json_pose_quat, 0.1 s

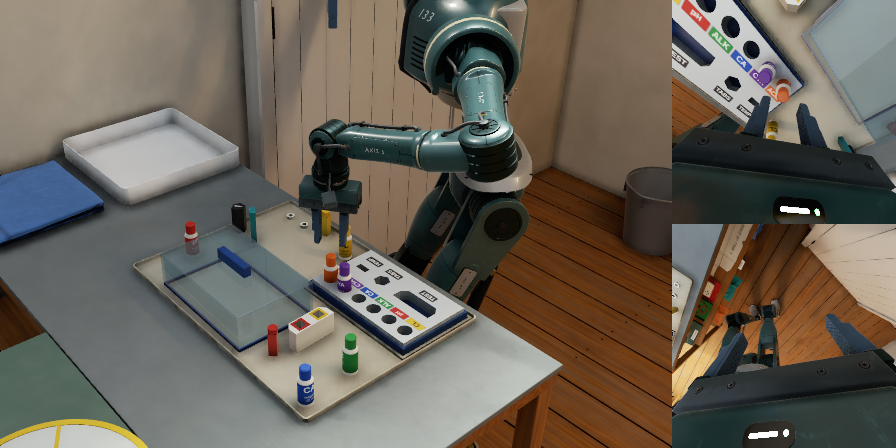R 306 -294 350, 0 0 -100, 0 -100 0, 110. L 324 378 129, 0 0 -100, 96 -27 0, 38. Base. Camera 353 1710 985, -2 -85 -53, -100 3 0
{"right": {"position": [0.306, -0.294, 0.350], "rotation": [0.000, -1.000, 0.000, 0.000], "gripper": 0.110}, "left": {"position": [0.324, 0.378, 0.129], "rotation": [0.001, 0.796, 0.605, 0.000], "gripper": 0.038}, "base": [0.000, 0.000, 0.000]}

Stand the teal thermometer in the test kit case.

{"left": {"position": [0.359, 0.339, 0.131], "rotation": [0.001, 0.866, 0.500, 0.000]}}
